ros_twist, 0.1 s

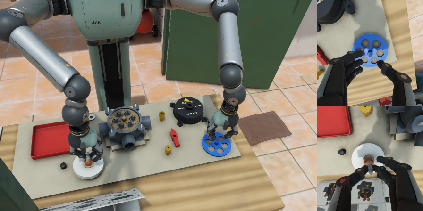R 638 -162 107, -1 0 -100, 0 100 0, 5, tips 0 -12 145, 23 24 147, 0 10 148, -23 24 146. L 646 361 87, -1 1 -100, 46 89 0, 34, tips 0 27 145, 23 -25 147, 0 -25 147, -23 -25 146. Base. Camera 1189 -75 930, -65 20 -73, 25 97 4

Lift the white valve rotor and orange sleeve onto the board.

right_twist: {linear: {x: -0.002, y: -0.004, z: -0.030}, angular: {x: 0.00, y: 0.00, z: 0.00}}
right_gripper: {position: 0.000}
right_thumb: {thumb_x: 0.000, thumb_y: 0.000, thumb_z: 0.000}
right_index: {index_x: 0.000, index_y: 0.000, index_z: 0.000}
right_middle: {middle_x: 0.000, middle_y: 0.000, middle_z: 0.000}
right_ring: {ring_x: 0.000, ring_y: 0.000, ring_z: 0.000}
left_twist: {linear: {x: -0.005, y: 0.000, z: 0.004}, angular: {x: 0.00, y: 0.00, z: 0.00}}
left_gripper: {position: 0.034}
left_thumb: {thumb_x: 0.000, thumb_y: 0.000, thumb_z: 0.000}
left_index: {index_x: 0.000, index_y: 0.000, index_z: 0.000}
left_middle: {middle_x: 0.000, middle_y: 0.000, middle_z: 0.000}
left_ring: {ring_x: 0.000, ring_y: 0.000, ring_z: 0.000}
cmd_vel: {linear: {x: 0.000, y: 0.000}, angular: {z: 0.00}}
